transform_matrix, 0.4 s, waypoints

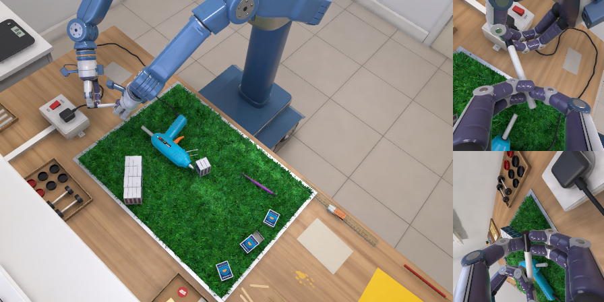R 743 -92 105, 46 58 -67, -44 -50 -74, 5, tips 0 -14 129, 12 8 130, -12 9 130. L 671 -42 110, 8 -54 -84, -87 -45 21, 0, tips 0 9 130, 12 0 128, -12 -10 131. Camera 1082 637 1141, -44 -27 -86, -66 74 10
right matrix: 0.771 -0.439 0.461 0.743 -0.636 -0.504 0.584 -0.092 -0.024 -0.744 -0.668 0.105; gripper: 0.005; thumb: 0.000 -0.014 0.129; index: 0.012 0.008 0.130; middle: -0.012 0.009 0.130
left matrix: 0.492 -0.867 0.077 0.671 -0.710 -0.450 -0.541 -0.042 0.504 0.212 -0.837 0.110; gripper: 0.000; thumb: 0.000 0.009 0.130; index: 0.012 0.000 0.128; middle: -0.012 -0.010 0.131

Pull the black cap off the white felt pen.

right matrix: 0.771 -0.439 0.461 0.748 -0.636 -0.504 0.584 -0.096 -0.024 -0.744 -0.668 0.106; gripper: 0.000; thumb: 0.000 -0.007 0.125; index: 0.012 0.004 0.128; middle: -0.012 0.003 0.127
left matrix: 0.492 -0.867 0.077 0.671 -0.710 -0.450 -0.542 -0.042 0.505 0.212 -0.837 0.110; thumb: 0.000 0.002 0.126; index: 0.012 0.002 0.126; middle: -0.012 0.004 0.121
